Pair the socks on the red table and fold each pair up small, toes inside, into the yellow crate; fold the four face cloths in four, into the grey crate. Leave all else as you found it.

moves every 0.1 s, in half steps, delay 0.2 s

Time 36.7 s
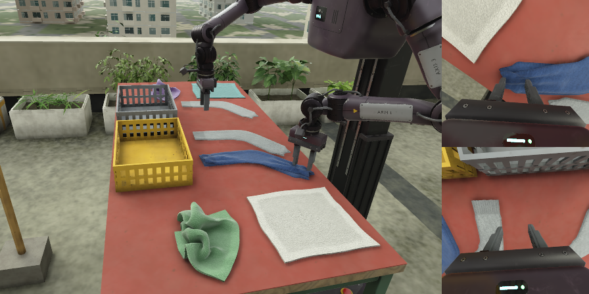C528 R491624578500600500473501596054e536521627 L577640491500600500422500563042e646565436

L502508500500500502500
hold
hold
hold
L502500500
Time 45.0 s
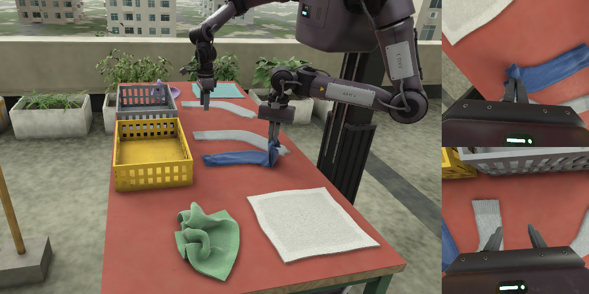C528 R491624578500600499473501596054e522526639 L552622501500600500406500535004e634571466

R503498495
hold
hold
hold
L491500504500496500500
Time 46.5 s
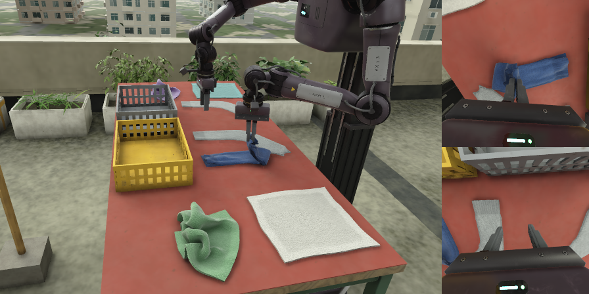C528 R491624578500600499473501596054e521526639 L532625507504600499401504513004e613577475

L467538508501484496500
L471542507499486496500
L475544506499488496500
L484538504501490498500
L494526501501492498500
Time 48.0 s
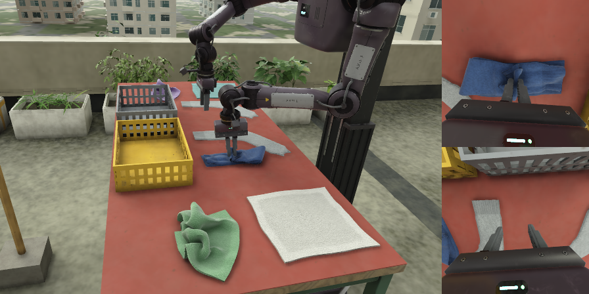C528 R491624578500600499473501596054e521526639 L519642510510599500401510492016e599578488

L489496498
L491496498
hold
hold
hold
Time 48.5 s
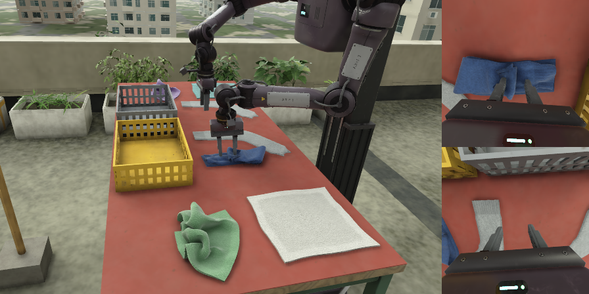C528 R491624578500600499473501596054e521526639 L515641510510600500401510492040e596577489

R503498495500492500500 L501482498500500500503
R504498493500484500497 L501464498502500500506
R507498484502474501500 L503456493500506500500
R507500478502466501500 L506458488500514500510
R508502472500464500500 L511466477500522502500
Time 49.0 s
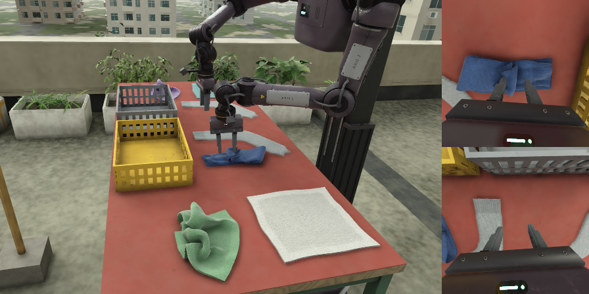C528 R491624578500600499467501595054e521526639 L515637510510599501401510492040e596577488

R509502467500466500500 L519478465499526502505
R509502459500464500500 L528484451499528502500
R510502453500464500497 L532484441499528504504
R510504446500464500500 L534484435499530504500
R510506444500464500500 L534486433499530504504
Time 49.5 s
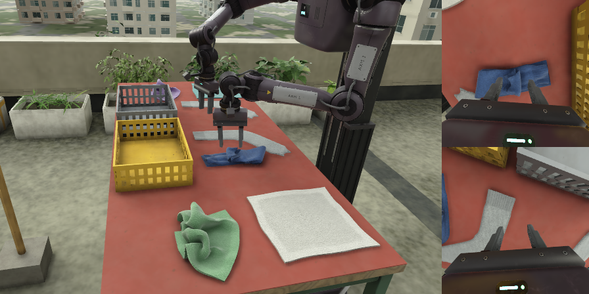C528 R493624569500600500438500578051e517528633 L518629502508600498401508513055e601578481

R509506442500464500500 L534488433499528502500
R509504440500466502500e477504446 L533488437499528502505
R511506440500466502500e479502445 L528490444499528502500
R511506442500464500497 L524494451499530502506
R510506438500464500500 L523496456498530500500
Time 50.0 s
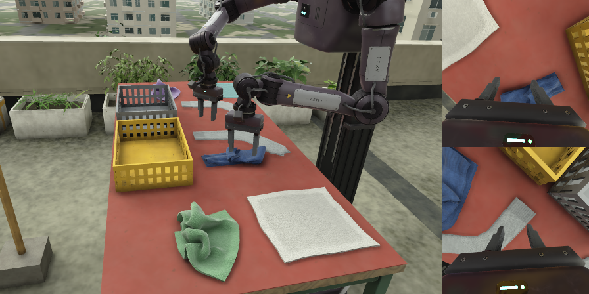C528 R495626554500600500415500553048e511530620 L527625484503600496408505540068e614577477

R509506430500464500500 L521496458500530498506
R509508424500464500500 L520494461500530498500
R509510422498466500497 L520496463497530497506
R509510424498466500500 L519498465497530497500
R509508430500464500500 L515496468498530499507
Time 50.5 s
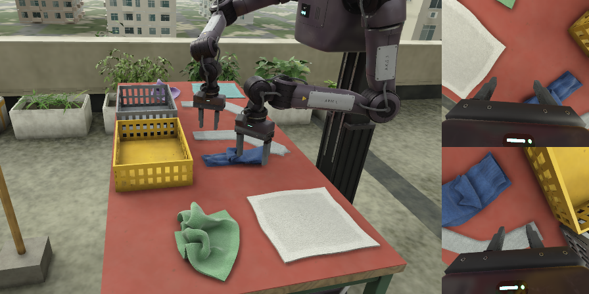C528 R497629535500600501402500520045e508532602 L532624472502600495424505564080e622576479

R508508439500464500500 L513496475500530498500
R507508451500468500500 L512498479499528496500
R504504474498480500500 L506498488498516499500e496502509
R503500493 L501498498498506500500e495502513
L501498504500502500511e493502514
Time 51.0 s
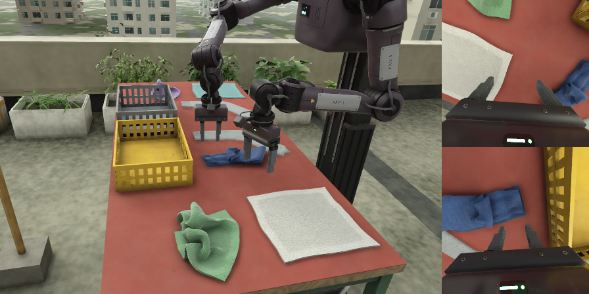C528 R499632517501600501401501487043e508533583 L536623463503600493445508583093e624576481

R506508482500494500500 L506498492500508498500
R512520452500486500500e514502437 L511498475498522499500
R512516452500488502500 L508500473500520498500
R505504478
R502500500 L502498501500502500500e490502509
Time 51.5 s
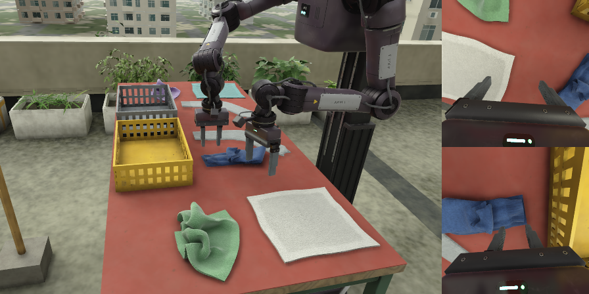C528 R499633512501600500402501480043e510534576 L537623461503600491452509587104e624576484

R501502504500498500500 L501498504498504500506e490502510
R503510495500494500500 L502498500498510499500e491502504
R506512490500494500500 L503498495500512498500
R504506493
L502498500500502500500
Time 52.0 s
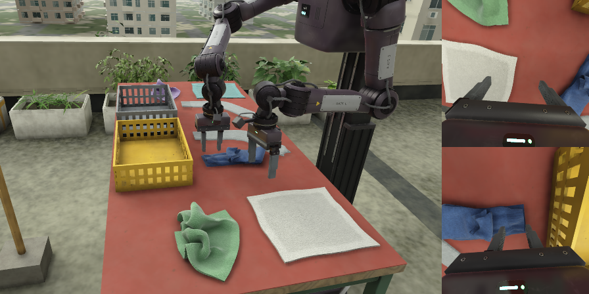C528 R500636507500600501403500475043e511534572 L537623458503599490462510592104e623576487

R500498502498500500500
hold
hold
hold
L502500501
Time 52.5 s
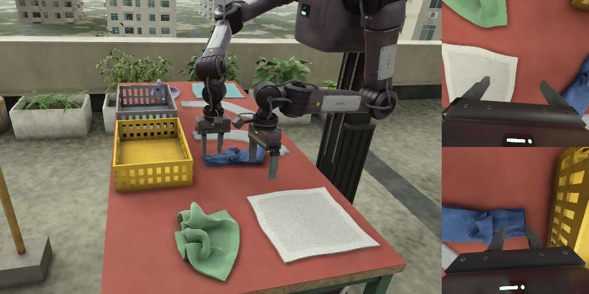C528 R501637506500600500404500473043e512535571 L538623457503599490465510593110e622576487

hold
hold
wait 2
R501498506 L501498504
hold
L501498504
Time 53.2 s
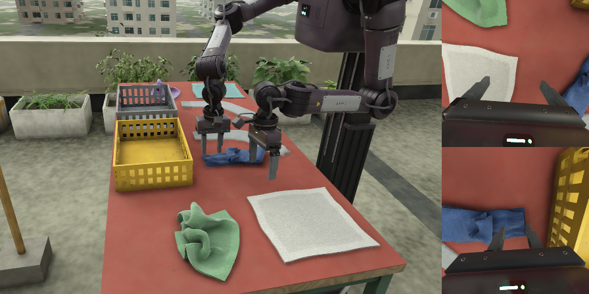C528 R501637506500600500404500473043e512535571 L538623458503599490465510593110e623576487

hold
hold
R494508499500500498492
R489518496
R495524497
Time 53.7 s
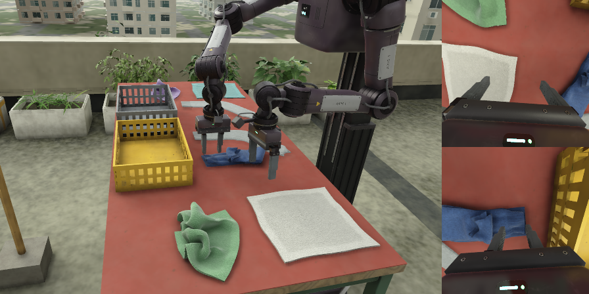C528 R501637506500600500404500473043e512534571 L538623458503599490465510593110e623576487

R500524500
R503516503
hold
hold
R500498502
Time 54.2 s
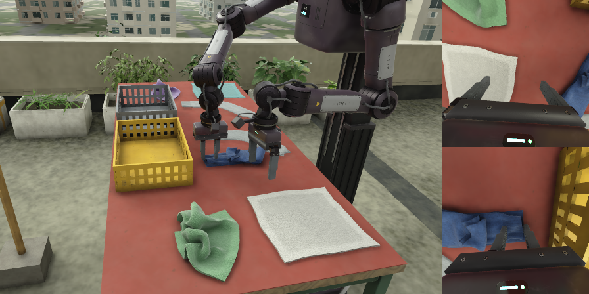C528 R499643505501600500404501473035e514537568 L538623458503599490465510593110e623576487

hold
hold
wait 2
R500502502
R500504502
R503506503
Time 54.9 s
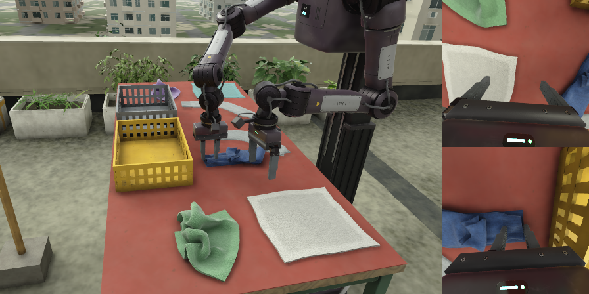C528 R499643505501600500404501473035e514537568 L538623458503599490465510593110e623576487

R503506503
R502506501
R502504501
R503504503
R502504501500500500490 L500498502
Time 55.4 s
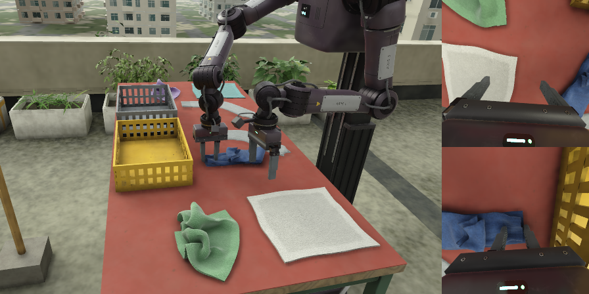C528 R499645505501600500404501473035e515538567 L538623458503599490465510593110e623576487

R502504501500498500490
R503504503500498500490
hold
R500504502
R500504502500500502504
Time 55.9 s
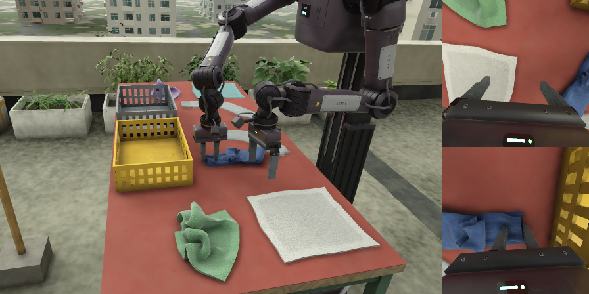C528 R499645505501600500404501473026e515538567 L538623458503599490465510593110e622576487

R501504504500500502497
R505504505
R507504504498500500490
R509504504498500500490
R507504504500500500490
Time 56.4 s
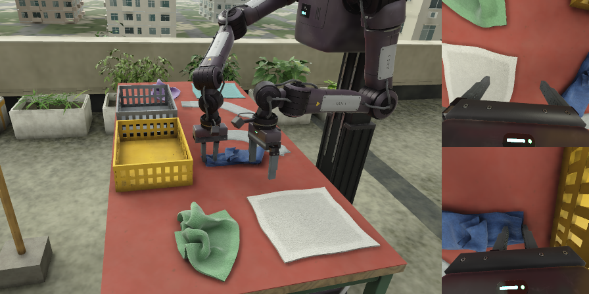C528 R499645505501600500404501473025e515538567 L537623458503599490465510593110e622576487

R505504505
R505504505500502502497
R508504506
R508504506500500500500
R510504506
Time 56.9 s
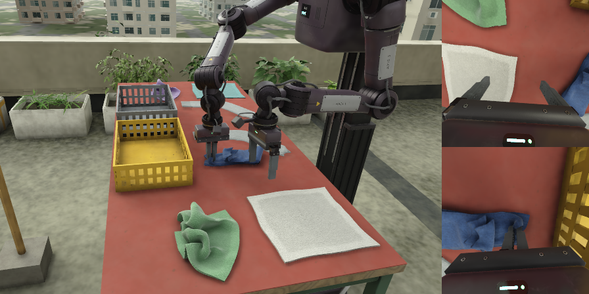C528 R500645506500600500404500473006e515538568 L538623458503599490465510593110e622576487

R510504506
R510504506500500500490
hold
R507504504
hold
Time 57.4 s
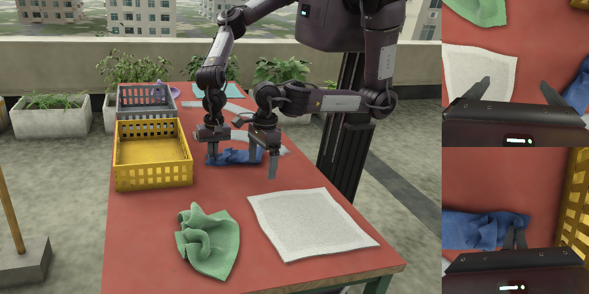C528 R502645506500600500404500473004e514538569 L538623458503599490465510593110e622576487

hold
hold
R505496505
R507486504
R507474504
R512466506
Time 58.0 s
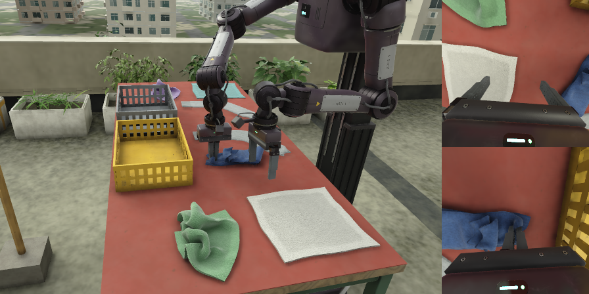C528 R502644506500600500404500473004e514538570 L537623458503599490465510593110e622576487

R515464505
R520464506
R524468507
R528472508
R528476508499500504500
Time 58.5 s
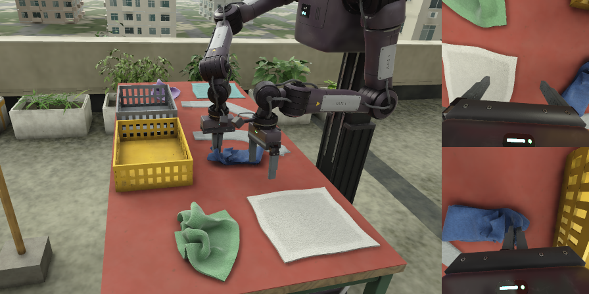C528 R506636507500600500404500473004e511535574 L537623458503599490465510593110e622576487

R530478507497500507500
R530480507497500507500
R530482507498500509500
R527488508498500509500
R520494508499500506500
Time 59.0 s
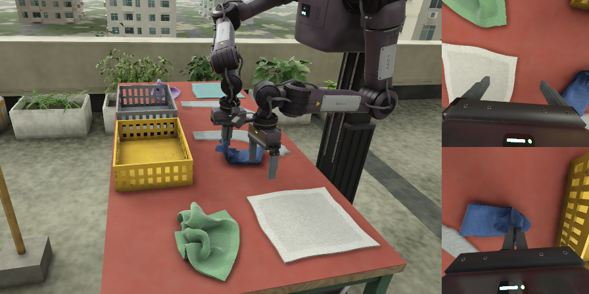C528 R513630509496600499404496473004e510534578 L538623458503599490465510593110e622576487

hold
R504498501
hold
hold
R509498502497500505500
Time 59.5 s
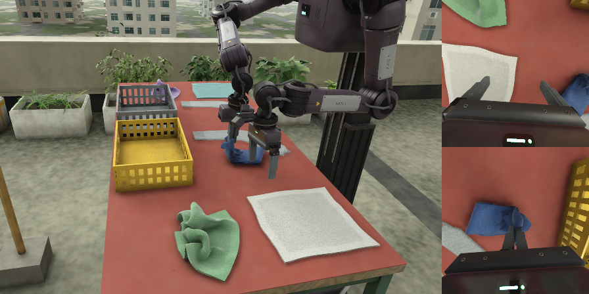C528 R518628509492600498404492473004e510535579 L537623458503599490465510593110e622576487

R517498504496500509500
R528500508495500513500
R537502508494500518500e503504495
R539504508494502520500
R536504506494502520500
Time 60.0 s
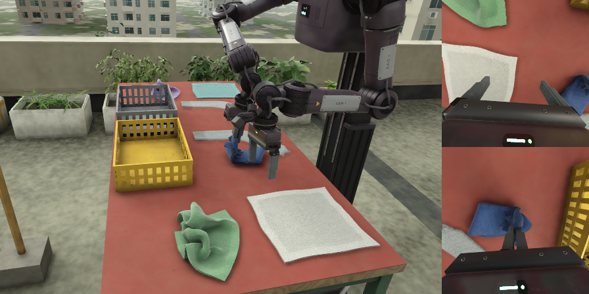C528 R521628510486599496405485473004e510536580 L537623458503599490465510593110e622576487

R535506508494500520500
R535508508495500522500
R535512508495500522500
R535516508495500522500
R530518507493500524500
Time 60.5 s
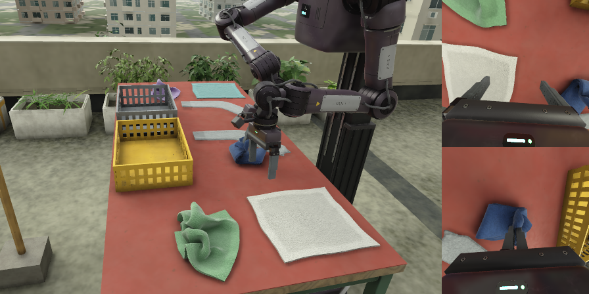C528 R532630512465593490410464476004e513539576 L537623458503599490465510593110e622576487

R526520506493500524500
R526524506493500522500
R522528505494500520500
R515524505495500515500e528530498
R507518504496500511500e518520506
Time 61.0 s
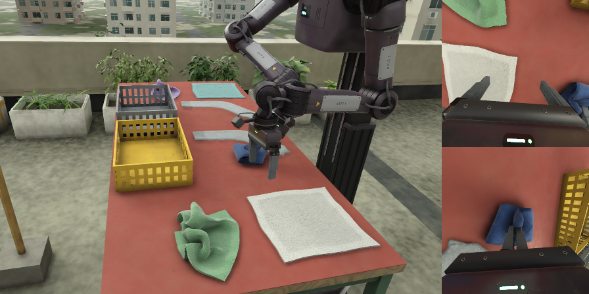C528 R539637513446583485420444478004e522548569 L538623458503599490465510593110e622577487

R503508503497500507500
hold
hold
hold
hold
hold
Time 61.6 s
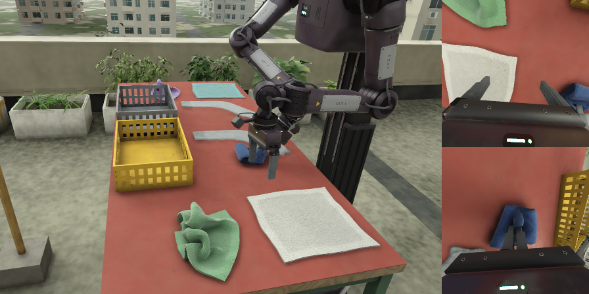C528 R541640513440579483424438480004e526553568 L537623458503599490465510593110e622576487

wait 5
R502500501500500500510
R503500503502498500515e497502507
R503496503e499506515
R505494503e502510516
R507494504e504510516
R511494504e506512517
R518496506e512516518
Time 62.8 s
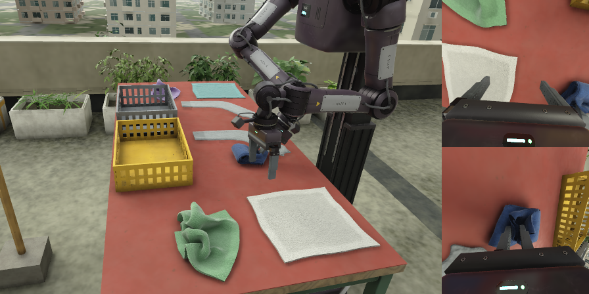C528 R541639513441579484424439478019e527555571 L537623458503599490465510593110e622576487

R525496509e517522519
R529496510e519524522
R531496511e518524527
R532492513e519522530
R528488514500502498506e518520533
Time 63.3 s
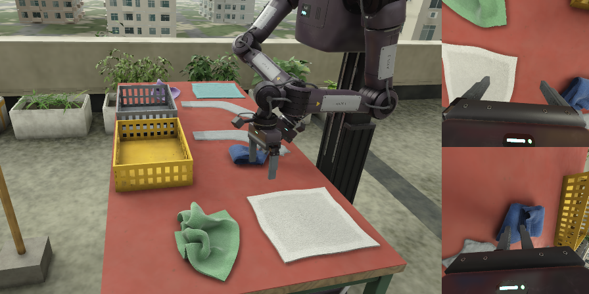C528 R545638515441579484424439478019e531561577 L538623458503599491465510593110e622576487

R516482509501502494500e512516536
R503476505503502487520e512514542
R495466505506504480500e527522562
R488458509506506474526e555534580
R479454523504508474500e584538589
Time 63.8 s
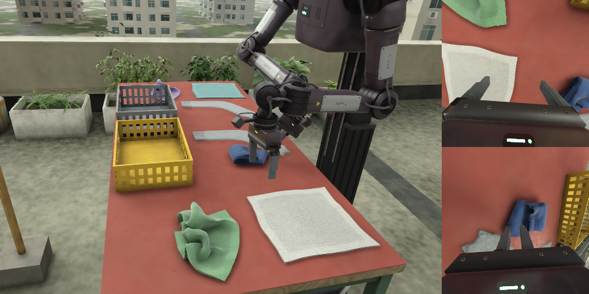C528 R551634517445582485420443479025e536566587 L538623458503599491465510593110e622576487

R474454537505510476505e604532585
R476462540504510483500
R483474533502506489500
R491488516
R497496503500502500500
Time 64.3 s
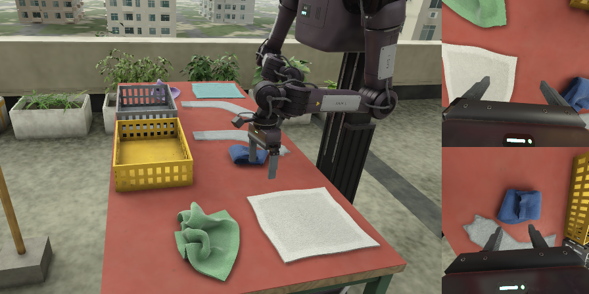C528 R546624523464593493409463482056e560575608 L537623458503599490465510593110e622576487

hold
hold
hold
hold
hold
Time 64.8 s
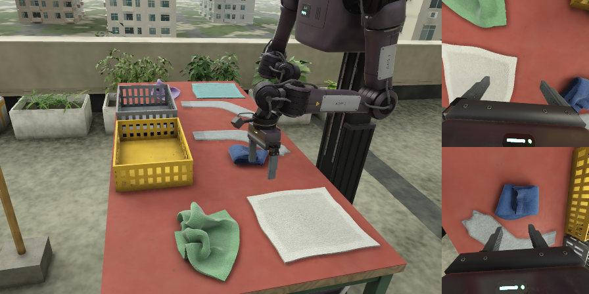C528 R544622526467594494407466484056e564575610 L537623458503599490465510593110e622576487

R502500501
hold
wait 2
R496498507500508500500
R487498515498516499500 L502498501498500500500
R477500524497524497500 L502498501499500502500
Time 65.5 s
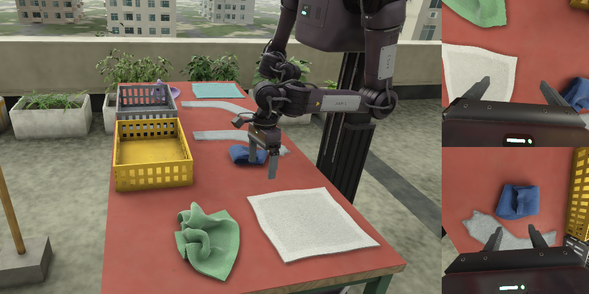C528 R545622526467594494407466484056e564575610 L537623458503599490465510593110e622576487

R468500532495532497500 L501498504499500502500
R467500536495536495500 L501498506
R465498535495536495500 L503498505499500502500
R465500535495536497500 L503500505
R463500535497536497500 L503500505
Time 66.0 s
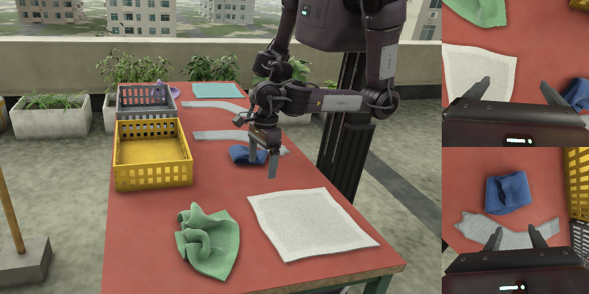C528 R538622533469595500405469509056e569575614 L538623458502599489465511593110e623576486

R463498535497534497500 L502498508498500500500
R463498535495534497500 L502498508497502503500
R464500533495536497500 L502500508
R470500530495536497500 L501500512501502504500
R472500529495536497500 L500500516501502504500
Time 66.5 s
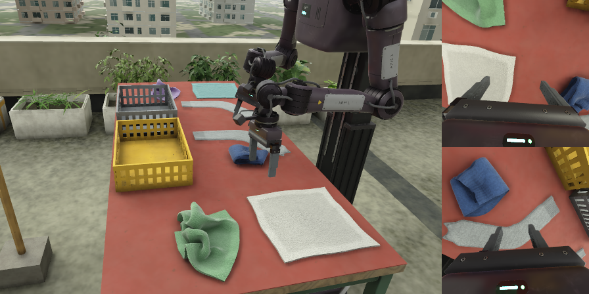C528 R527622542474596506413474542056e577575615 L538623460500599488465512593110e626576484

R472498529496536499497 L501500522499502504500
R472500529496534499500e514504480 L498500529499504506500
R470500530498534499500e513504476 L497502533499504506500
R472500529497536497500 L496504538499502506500
R470500530495536497500 L495504542501502506500
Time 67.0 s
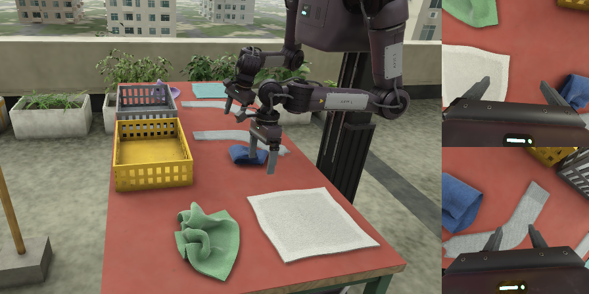C528 R519622549479597509430478568056e583576612 L538623464497599487467511594110e629575482

R470500530496536499500 L496502546501504504500
R470500530496536499500 L497502548499504504500
R469500528496536499500 L494504546499502506500
R471502525498534499500 L494504546501502506500
R472500523498534499497 L494504546501504506500
